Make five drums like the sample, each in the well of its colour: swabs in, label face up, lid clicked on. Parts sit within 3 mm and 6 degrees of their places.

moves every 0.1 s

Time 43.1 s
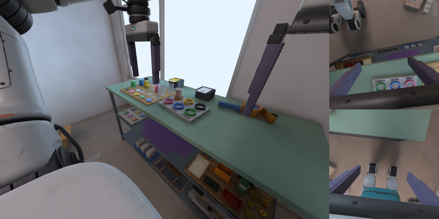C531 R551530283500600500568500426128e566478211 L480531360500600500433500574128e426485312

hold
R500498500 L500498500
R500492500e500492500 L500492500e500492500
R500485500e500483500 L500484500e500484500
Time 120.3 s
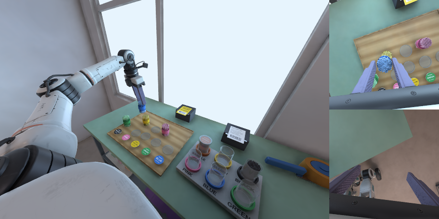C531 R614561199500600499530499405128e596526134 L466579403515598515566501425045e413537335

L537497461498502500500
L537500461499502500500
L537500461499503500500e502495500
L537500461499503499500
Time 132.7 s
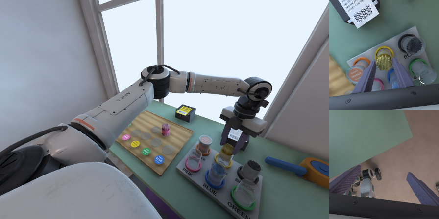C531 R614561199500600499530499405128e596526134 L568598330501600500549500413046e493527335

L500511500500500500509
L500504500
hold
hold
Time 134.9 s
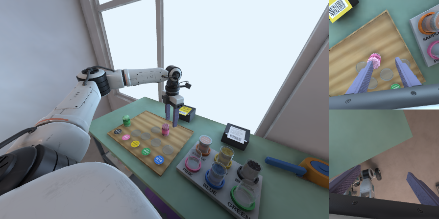C531 R614561199500600500530500405128e596526134 L507596375501600500549499413062e438531344

L477513516
L489509508
hold
L500500500
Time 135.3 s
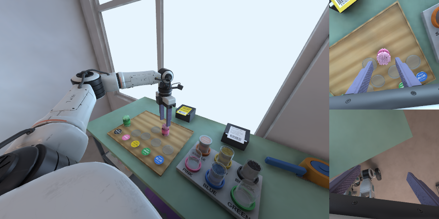C531 R614561199500600500530499405128e596526134 L501600379500600500550500413062e434533344

hold
L500501500
L501509501
L502517502500501501500
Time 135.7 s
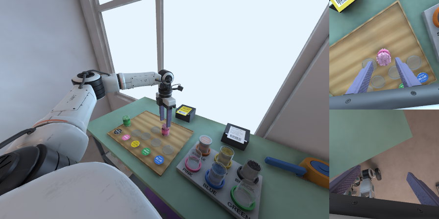C531 R614561199500600500530499405128e596526134 L501602379500600500550500413062e434533344

L501519502
L500517501
L500510500
hold
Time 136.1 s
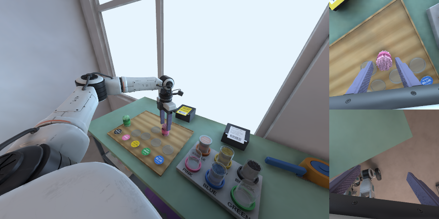C531 R614561199500600499530499405128e596526134 L501608380499600500549500413062e436535344

hold
hold
L500500500500500500480
hold
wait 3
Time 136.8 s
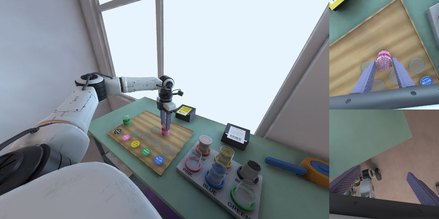C531 R614561199500600499530499405128e596526134 L501608380499600500549500413046e435535344

hold
hold
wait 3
L501487500501500499500
L501473499
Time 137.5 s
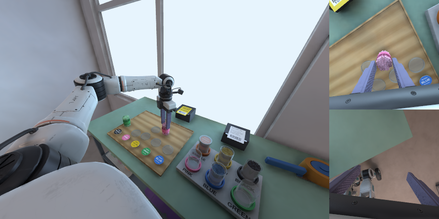C531 R614561199500600499530499405128e596526134 L501604379500600501549501413045e435535344

L503461494
L507456489e502484498
L512457480
L516463472
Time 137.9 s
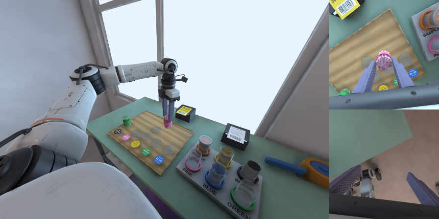C531 R614561199500600499530499405128e596526134 L505587373500600501549501413045e436529343

L520473465
L524481460
L526489457
L526495456e516489500
